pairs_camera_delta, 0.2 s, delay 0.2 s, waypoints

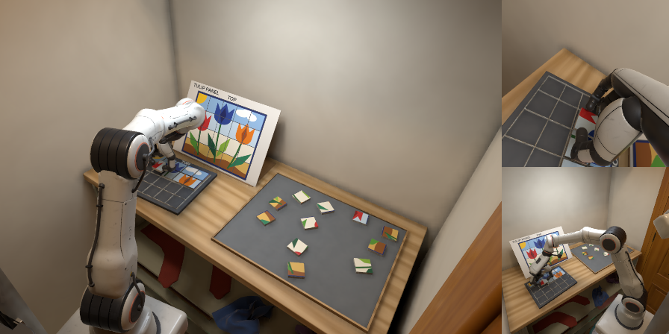R -347 2 1277, -9 83 54, -84 -36 41, 25, tips 23 35 155, 24 97 157, 9 64 89, -15 60 80, -31 59 72. Base. Camera 858, 4 -78 -62

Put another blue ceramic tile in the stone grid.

position x=-8 y=+1 z=+11 rotation rx=+0.4 ry=-3.0 rz=-1.7 grip=-16 thumb thumb_x=+1 thumb_y=+6 thumb_z=-2 index index_x=+1 index_y=-7 index_z=-3 middle middle_x=+0 middle_y=-1 middle_z=+1 ring ring_x=+0 ring_y=+0 ring_z=+0 little little_x=+1 little_y=-1 little_z=+1 | base forward=+0 left=+0 turn_left=+0.0
